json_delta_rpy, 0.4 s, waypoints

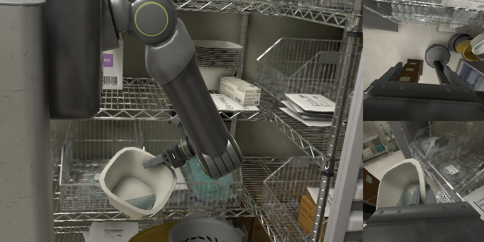R 434 -276 867, 25 83 -50, 93 -36 -13, 11. L 311 320 1286, 0 0 -100, 0 -100 0, 110. Camera -743 -169 1408, 93 -16 -32, -15 -99 6

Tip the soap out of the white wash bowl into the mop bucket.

{"right": {"position": {"x": -14.0, "y": -1.4, "z": 24.8}, "rotation": {"roll": 4.5, "pitch": -9.9, "yaw": 1.1}, "grip": 0.00}, "left": {"position": {"x": -0.3, "y": -0.1, "z": 0.1}, "rotation": {"roll": 0.0, "pitch": -0.1, "yaw": 0.0}}}
